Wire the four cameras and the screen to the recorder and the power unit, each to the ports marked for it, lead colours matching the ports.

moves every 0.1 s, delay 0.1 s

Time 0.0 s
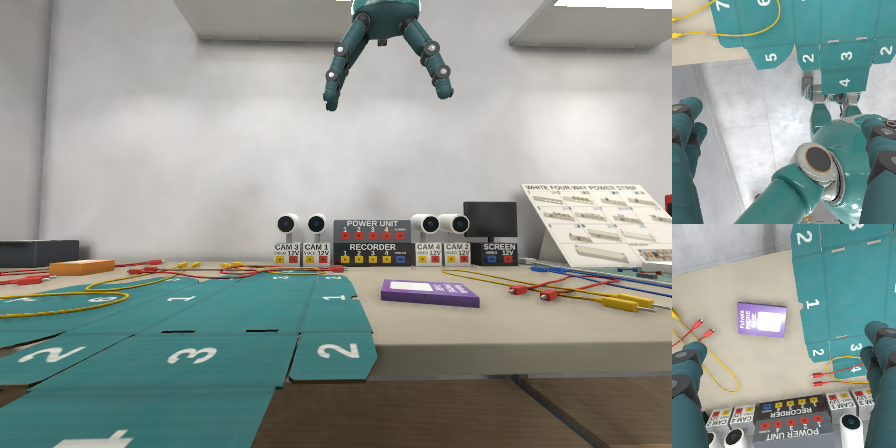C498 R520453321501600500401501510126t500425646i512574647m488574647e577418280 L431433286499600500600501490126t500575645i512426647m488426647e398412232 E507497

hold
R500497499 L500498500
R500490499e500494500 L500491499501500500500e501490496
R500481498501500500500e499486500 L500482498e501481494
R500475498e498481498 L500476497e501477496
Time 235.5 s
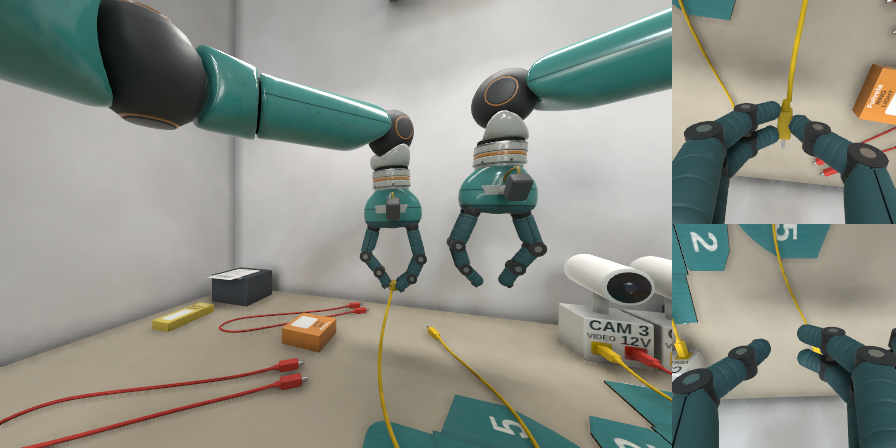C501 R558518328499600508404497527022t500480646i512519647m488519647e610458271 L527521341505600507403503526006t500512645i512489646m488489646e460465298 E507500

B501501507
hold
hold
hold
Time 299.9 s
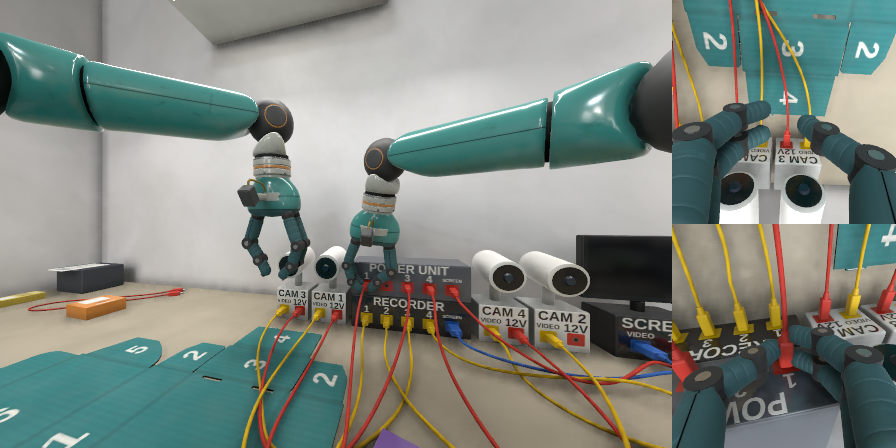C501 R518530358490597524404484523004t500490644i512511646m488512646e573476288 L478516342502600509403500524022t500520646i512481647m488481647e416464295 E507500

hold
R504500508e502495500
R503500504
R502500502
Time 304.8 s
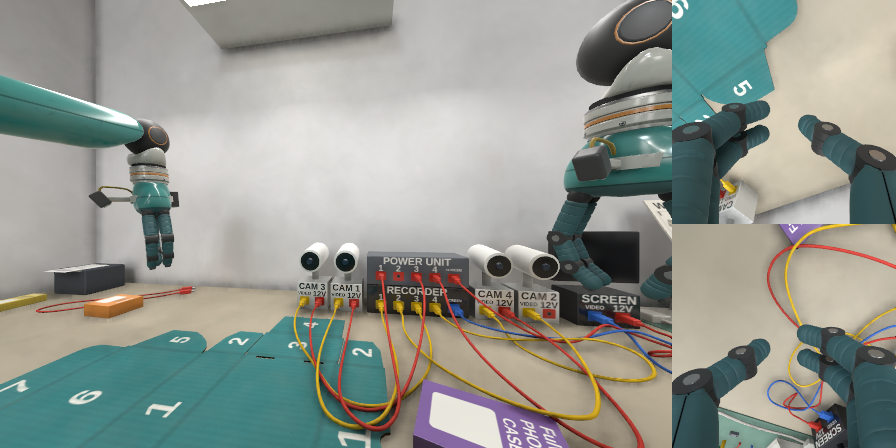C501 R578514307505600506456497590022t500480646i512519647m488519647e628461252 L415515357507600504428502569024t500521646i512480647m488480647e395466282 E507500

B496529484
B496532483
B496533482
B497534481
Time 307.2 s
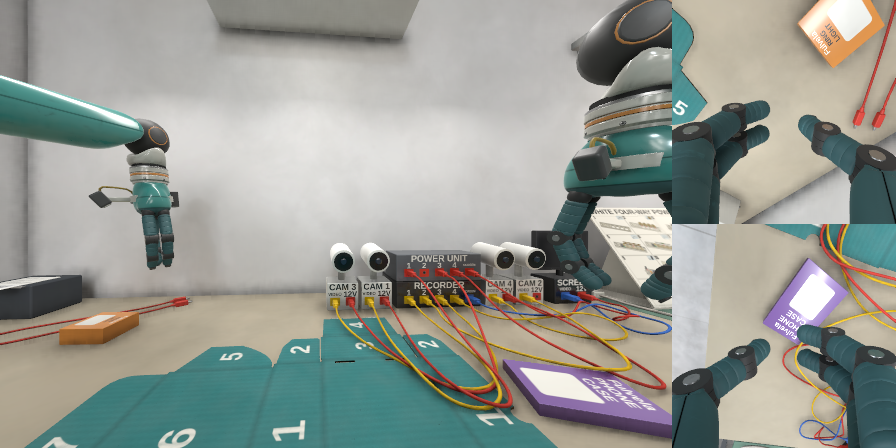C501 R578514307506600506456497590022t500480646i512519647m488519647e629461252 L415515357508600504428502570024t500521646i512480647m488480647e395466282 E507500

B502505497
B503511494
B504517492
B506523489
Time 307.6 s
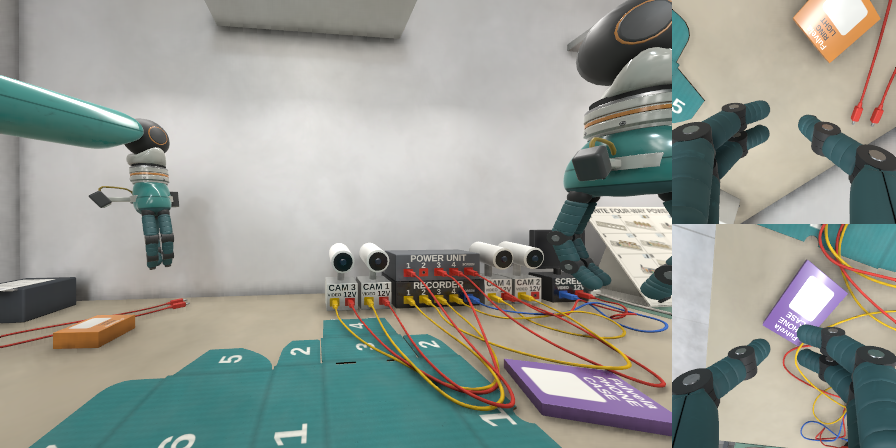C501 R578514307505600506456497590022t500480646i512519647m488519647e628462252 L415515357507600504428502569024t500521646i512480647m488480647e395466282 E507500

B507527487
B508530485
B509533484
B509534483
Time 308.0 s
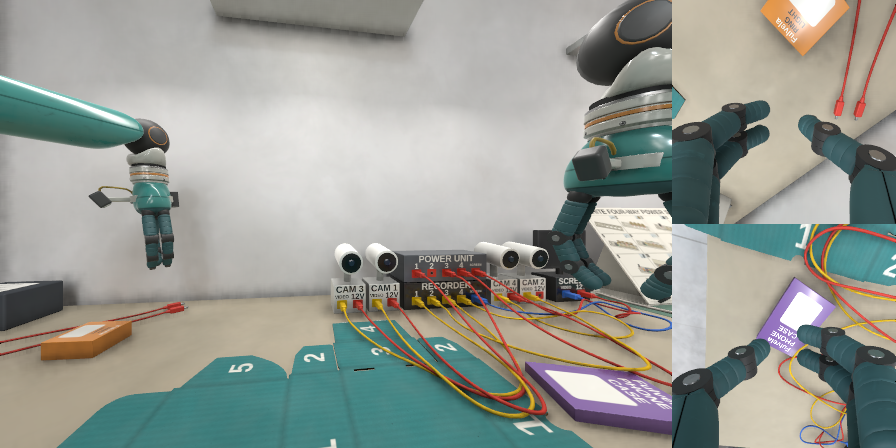C501 R578514307505600506456497590022t500480646i512519647m488519647e630461252 L415515357507600504428502569024t500521646i512480647m488480647e396466281 E507500

B509535483
B509535483
B509534484
B509532485
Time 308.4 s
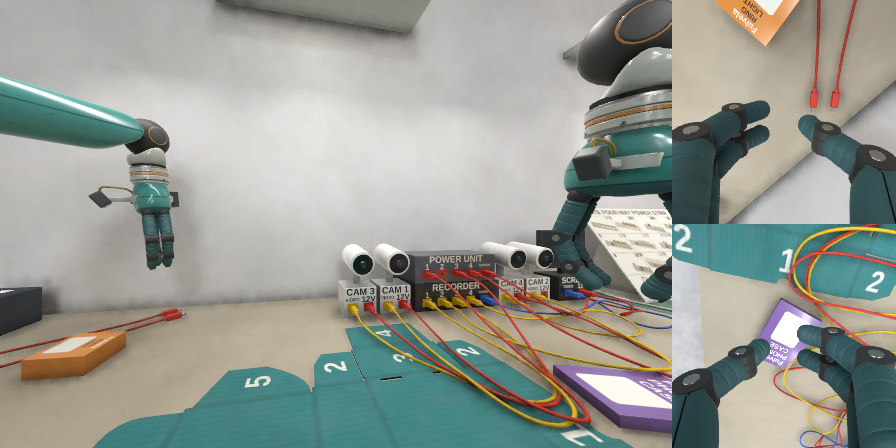C501 R578514307505600506456497590022t500480646i512519647m488519647e630461252 L415515357507600504428502569024t500521646i512480647m488480647e396466281 E507500

B508529486
B507525487
B505521489
B504516492
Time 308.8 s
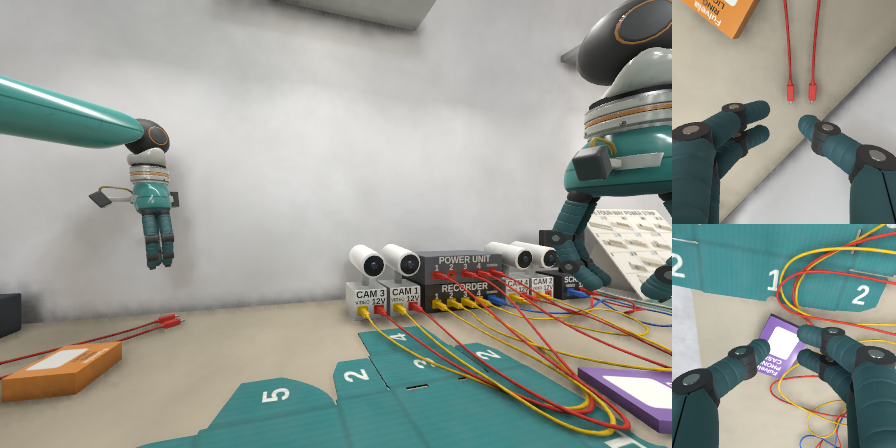C501 R578514307506600506456497590022t500480646i512519647m488519647e629461252 L415515357507600504428502569024t500521646i512480647m488480647e395466282 E507500

B503511495
B501505497
hold
hold
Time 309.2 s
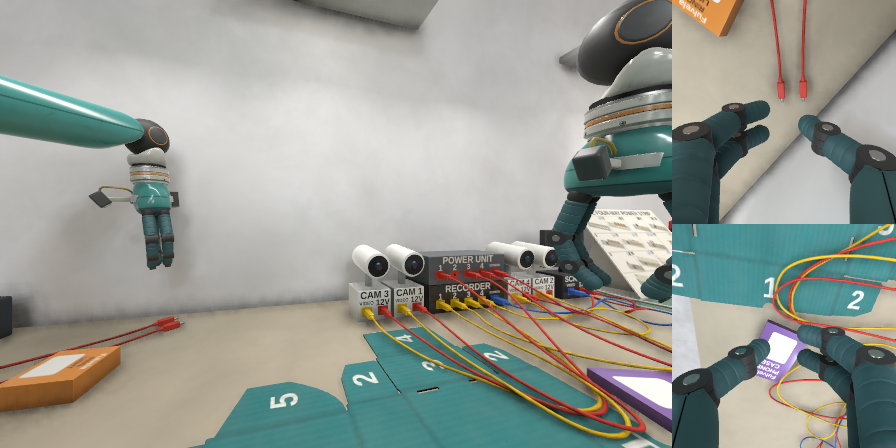C501 R578514307506600506456497590022t500480646i512519647m488519647e629461252 L415515357507600504428502570024t500521646i512480647m488480647e395466282 E507500

hold
hold
L499502501t500499500i500501500m500501500
L499509504500499500500
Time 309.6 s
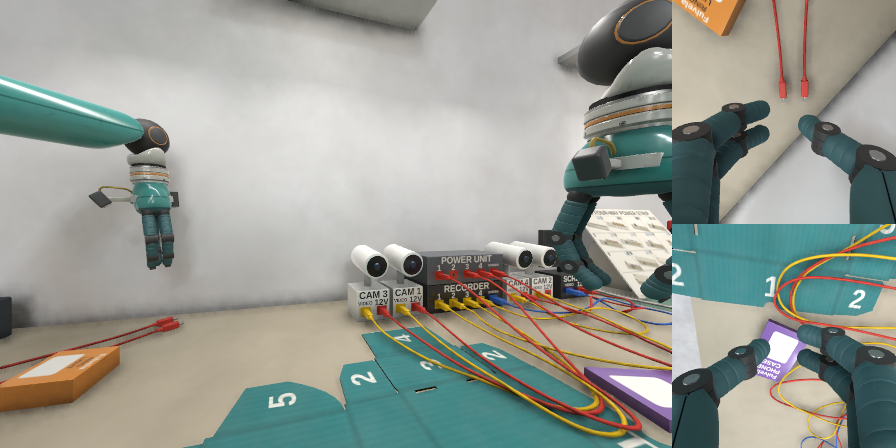C501 R578514307506600506456497590022t500480646i512519647m488519647e629461252 L415515358507600504428502569023t500521646i512480647m488480647e395466282 E507500

L498519507501498501500
L497530510501498502500
L496536511501498501500
L496539511501498501500
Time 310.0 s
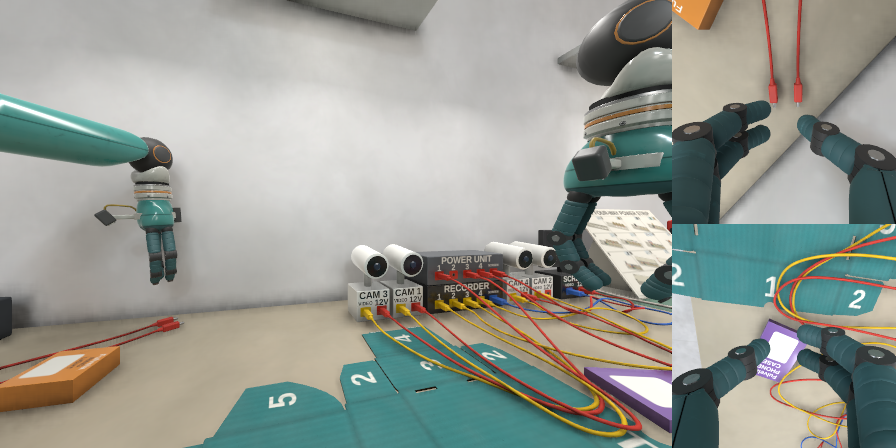C501 R578514307505600506456497590022t500480646i512519647m488519647e629461252 L414525361506600505426501568022t500520646i512481647m488481647e397469284 E507500

L497538509501498501500
L499534506501498501500
L499529504
L499521502
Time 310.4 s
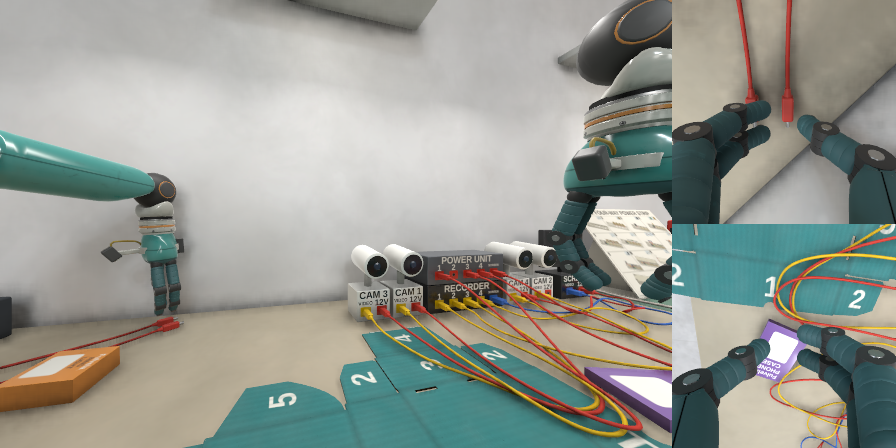C501 R578514307505600506456497590022t500480646i512519647m488519647e629461252 L413543365504600506424499565022t500520646i512481647m488481647e400479287 E507500

L499514500
L500508500
L500505500
L500503500
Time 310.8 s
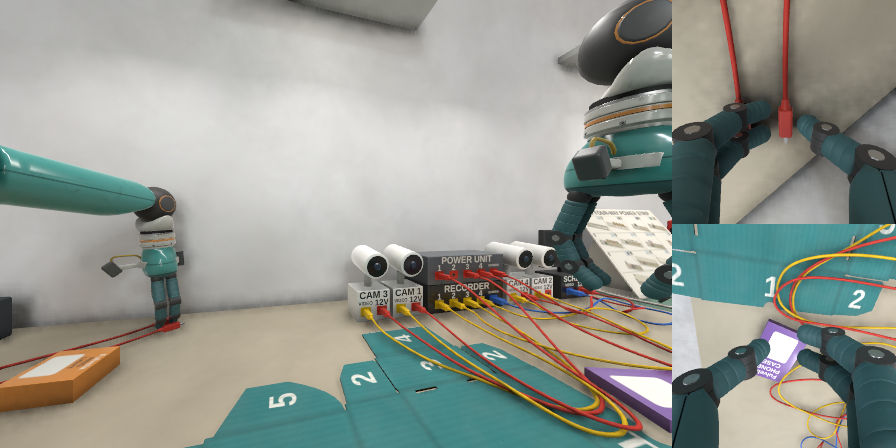C501 R578514307506600506456497590022t500480646i512519647m488519647e629461252 L412547365504600507424499565021t500520646i512482647m488481647e401481287 E507500

Li500499500
Lm500499500
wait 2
Lt500501500
hold
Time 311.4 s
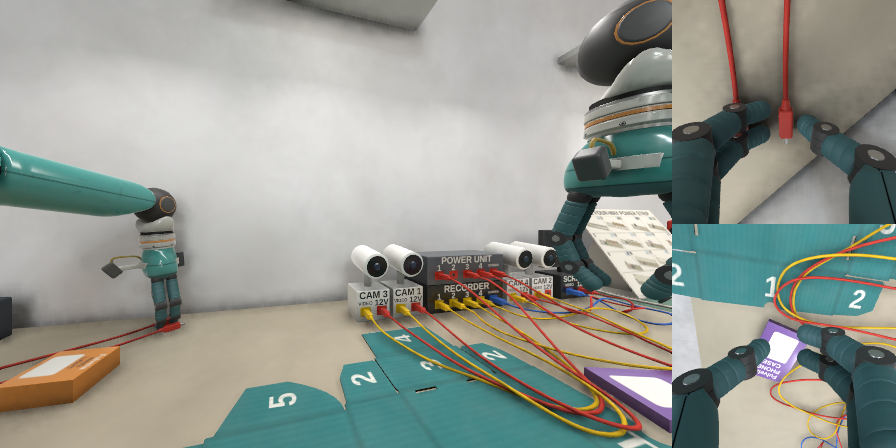C501 R578514307505600506456497590022t500480646i512519647m488519647e629462252 L412547365504600507424499565022t500520645i512482646m488481646e401482287 E507500

Lt500495500i500504501m500505500
L498501501
L497501501
Lt500495500i500505500m500505500
L499502500t500495500i500506500m500505500
Lt500495500m500505500
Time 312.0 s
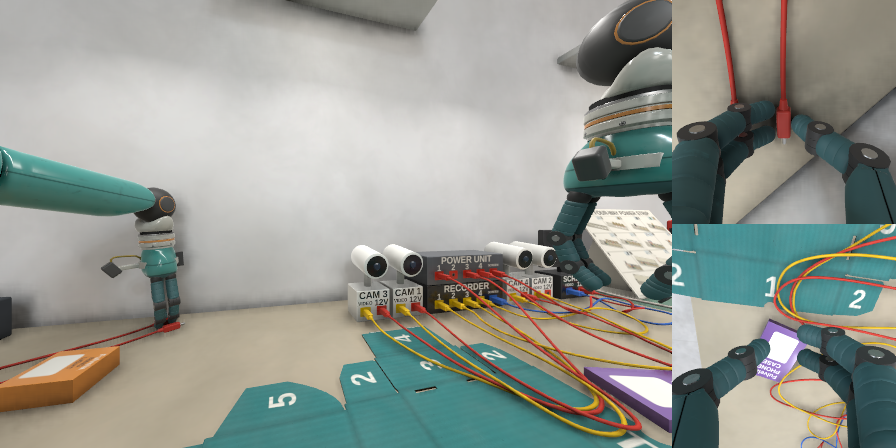C501 R578514307505600506456497590022t500480646i512519647m488519647e629462252 L412547365504600507424499565011t500514646i512485647m488487647e401482287 E507500

L499499500t500496498i500503499m500502499
L499495500t500488494i500508496m500508496e498493498
L499487499t500481490i500514493m500514493
L499477496501499500500t500480489i500516492m500516492
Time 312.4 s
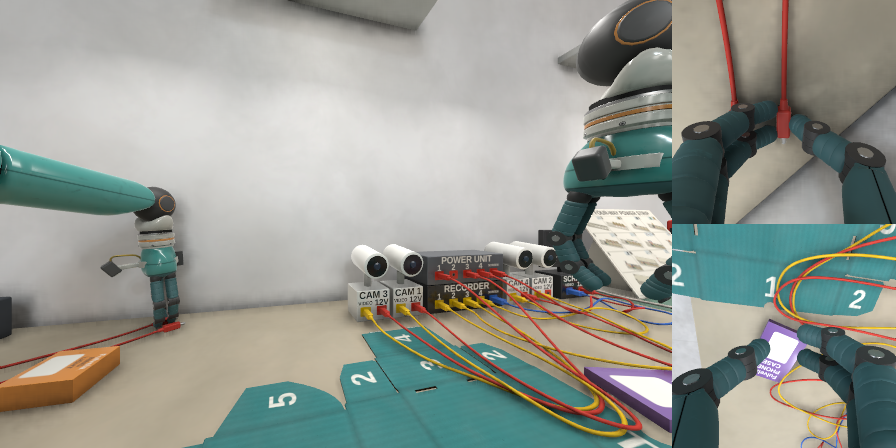C501 R578514307506600506456497590022t500480646i512519647m488519647e629461252 L412545365504600507424499565008t500512645i512487647m488488646e400479287 E507500

L498470489500496500500t500480490i500516493m500516493
L495462481500492500500
L492459474500489500500
L489463468500487500500
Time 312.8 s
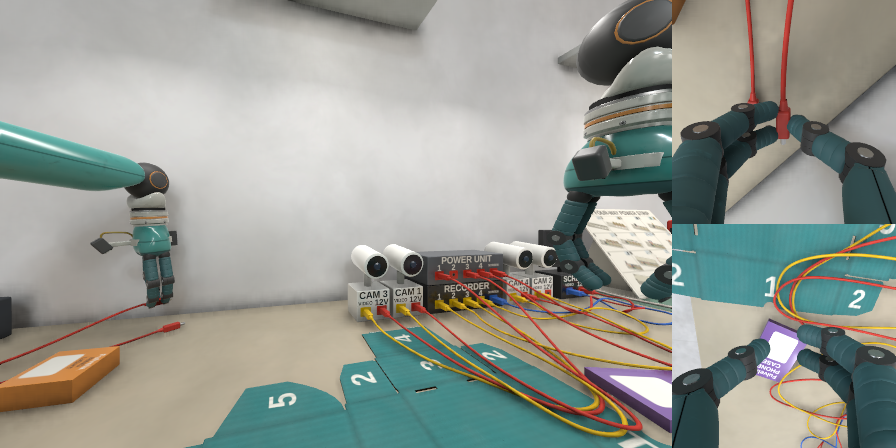C501 R578514307505600506456497590022t500480646i512519647m488519647e629461252 L410531359503600508419498559006t500511645i512488646m488488646e391471279 E507500

L488467464499485500500
L487470461499483500500e474478467
L485473459499482500500e476478465
L485475458499481499500
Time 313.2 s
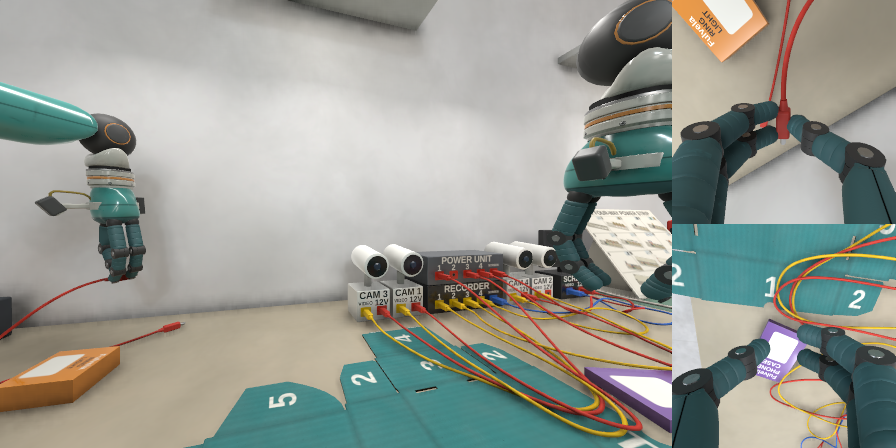C501 R578514307505600506456497590022t500480646i512519647m488519647e629461252 L406518344502600508409498541006t500511645i512488646m488488646e382464269 E507500

L485477458500481499500
L484480456499480500500
L484481456499480500500
L483481456499480500500
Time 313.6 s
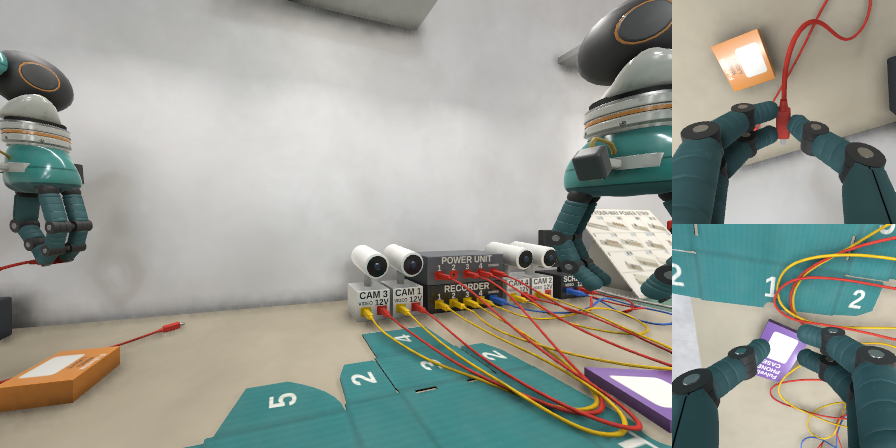C501 R578514307505600506456497590022t500480646i512519647m488519647e629461252 L398507323500600508400499508006t500511645i512488646m488488646e371454246 E507500

L483482456499480500500
L484484456500479499500
L485486459500481499500
L488489468499486500500
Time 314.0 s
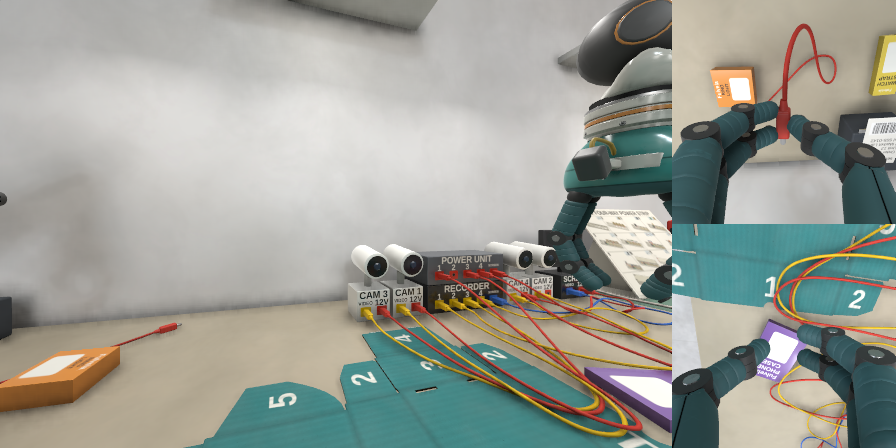C501 R578514307505600506456497590022t500480646i512519647m488519647e629461252 L391499303498600508403500477006t500511645i512488646m488488646e369447225 E507500

L492493480499491500500e500498480
L497498492
L499500499500499500500
hold
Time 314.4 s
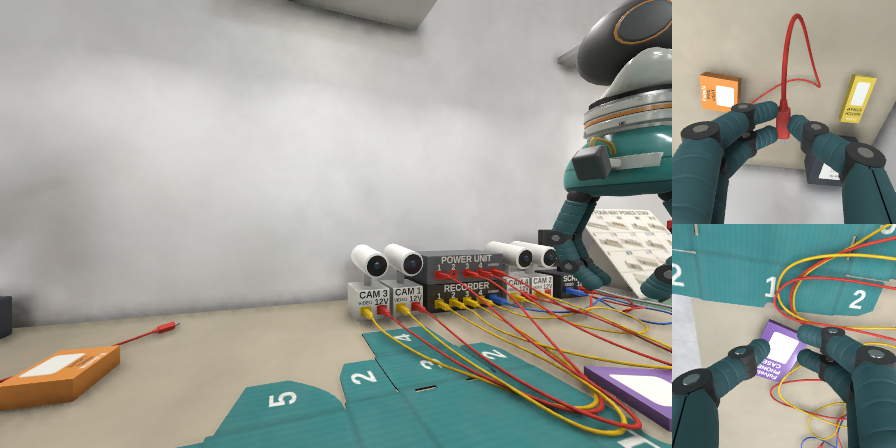C501 R578514307505600506456497590022t500480646i512519647m488519647e629461252 L389497295498600508406500466006t500511645i512488646m488488646e369446219 E507500

L500500500
hold
hold
hold
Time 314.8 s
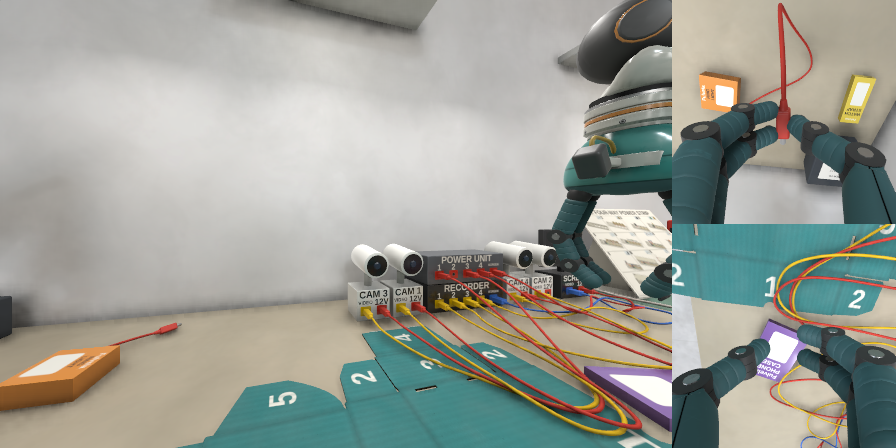C501 R578514307505600506456497590022t500480646i512519647m488519647e629461252 L389497295497600508406500466006t500511645i512488646m488488646e369446219 E507500

hold
L501500501
B500500501
L502500502 B500500502
L503500503500501500500 B500500504
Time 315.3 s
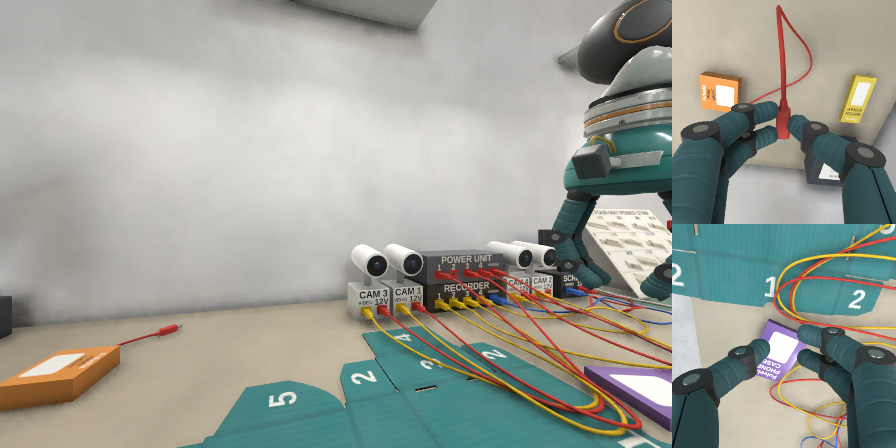C501 R578514307505600506456497590022t500480646i512519647m488519647e629461252 L389497296497600508406500466006t500511645i512488646m488488646e369446220 E507500

L504500504 B500501505
L504500504500501500500 B500501506
L505500505500502500500 B500501506
L507500506 B500501507
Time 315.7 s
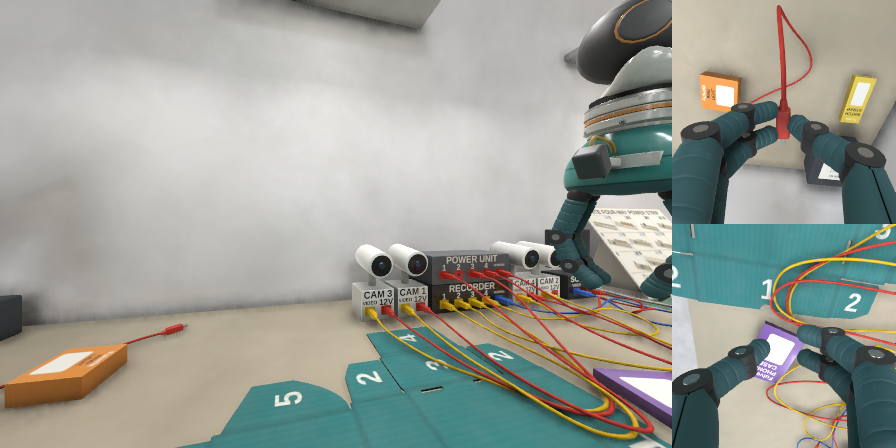C501 R578514307506600506456497590022t500480646i512519647m488519647e629461252 L391497297497600508406500467006t500511645i512488646m488488646e369447222 E507500

L508500507500502500500 B500501509
L508500507500502500500 B500501510
L509500508500502500500 B500502511
L510500509500502500500 B500502512
